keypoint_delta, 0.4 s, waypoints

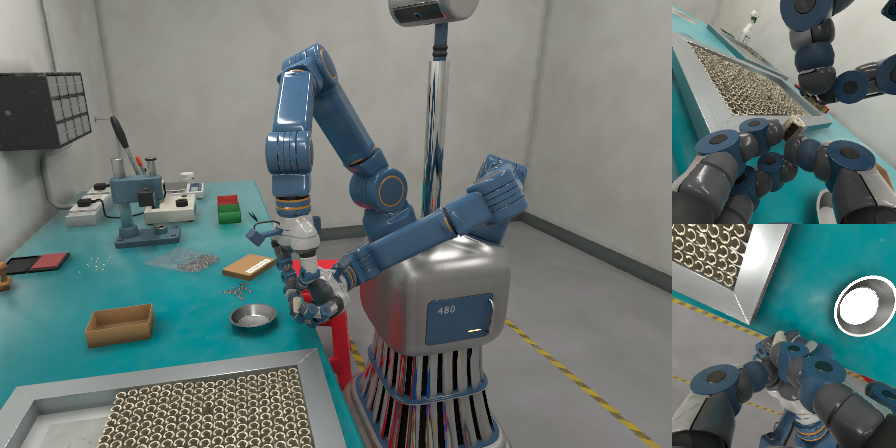R -71 345 735, 3 100 -4, -57 5 82, 34, tips 0 -16 113, 16 -2 114, -15 83 108. L -70 409 735, -58 5 -81, -68 -58 45, 0, tips 0 12 109, 16 -9 112, -16 0 106. Camera 486, 0 32 95, 100 1 0

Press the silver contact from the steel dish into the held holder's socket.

R498511501498501503503501496t500502499i500499500m500500500 L500500500t503490493i491517483m500503498
